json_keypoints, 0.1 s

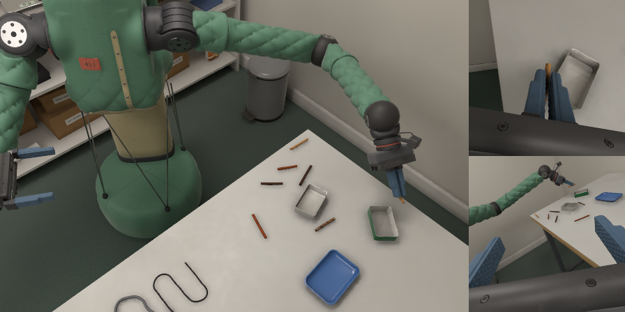R 656 -51 259, -14 99 -7, 99 13 -10, 110. L 685 806 82, 73 16 -66, 21 -98 0, 6. Camera 1217 294 949, -63 8 -77, 12 99 0
{"right": {"points": [672.0, -169.7, 267.9, 591.5, -59.6, 266.1, 719.7, -42.8, 252.5]}, "left": {"points": [596.9, 786.6, 161.6, 687.7, 793.3, 82.3, 682.1, 818.7, 82.3]}}

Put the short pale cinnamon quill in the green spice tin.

{"right": {"points": [671.8, -169.9, 268.1, 591.3, -59.7, 266.2, 719.5, -42.9, 252.8]}, "left": {"points": [608.0, 781.7, 154.6, 699.4, 774.4, 76.0, 697.6, 801.1, 76.0]}}
